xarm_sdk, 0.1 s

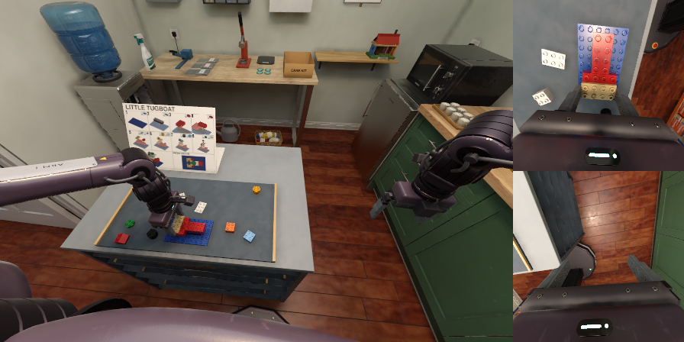R 438 -334 206, 0 0 -100, 0 -100 0, 110. L 379 337 70, 0 0 -100, -100 -5 0, 63. Base. Camera 132 13 671, 66 10 -75, 16 -99 0
right.set_servo_cartesian([438.1, -334.4, 205.9, 180.0, 0.1, 0.0])
right.set_gripper_position(850)
left.set_servo_cartesian([378.9, 336.7, 70.1, -180.0, 0.0, -87.0])
left.set_gripper_position(484)
base.move(0.0, 0.0, 0.0)

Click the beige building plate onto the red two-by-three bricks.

right.set_servo_cartesian([438.5, -334.8, 205.7, 179.9, 0.1, 0.0])
left.set_servo_cartesian([378.0, 338.8, 67.5, -180.0, 0.0, -87.0])
left.set_gripper_position(409)
base.move(-0.1, 0.0, 0.0)
